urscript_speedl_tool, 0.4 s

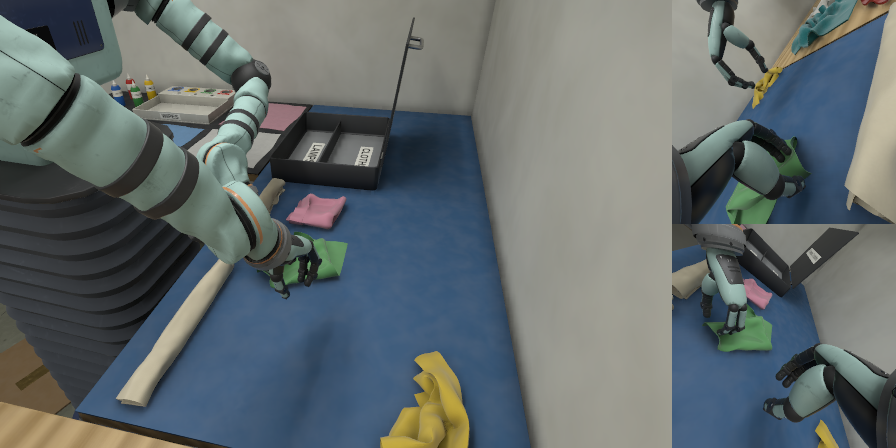R -64 425 437, 0 100 0, 62 0 78, 26, tips 13 20 105, 18 59 106, 3 58 105. L -140 499 574, 4 100 -4, -75 5 66, 30, tips 13 -18 104, 18 -61 105, 3 -61 105. Base. Camera 527, 0 58 81, 100 0 0

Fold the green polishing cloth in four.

speedl(in_tool([0.000, 0.000, 0.000, 0.00, 0.00, 0.00]), a=5) # right
rq_move(172) # right
set_thumb([0.000, 0.000, 0.000]) # right
set_index([0.000, 0.000, 0.000]) # right
set_middle([0.000, 0.000, 0.000]) # right
speedl(in_tool([0.000, 0.002, 0.024, 0.03, -0.01, -0.04]), a=5) # left
rq_move(159) # left
set_thumb([0.000, 0.000, 0.000]) # left
set_index([0.000, 0.000, 0.000]) # left
set_middle([0.000, 0.000, 0.000]) # left
set_base([0.000, 0.000, 0.000])
